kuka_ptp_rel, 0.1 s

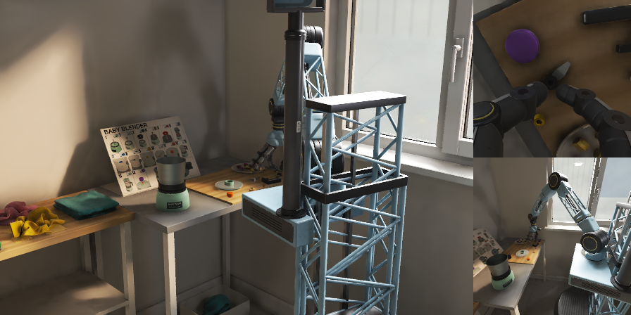R joints 28 39 6 98 -6 43 -99, 693 -283 56, -1 -1 -100, 18 98 -1, 8, tips 0 -17 175, 30 124 157, 0 14 178, -30 125 157. Torso joints 440. Base. Camera -1301 1128 776, 83 -49 -27, -51 -86 0

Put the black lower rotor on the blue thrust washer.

PTP_REL {A1 -0.04, A2 0.26, A3 -0.02, A4 0.05, A5 -0.05, A6 -0.32, A7 0.07}
GRIP(9.0)
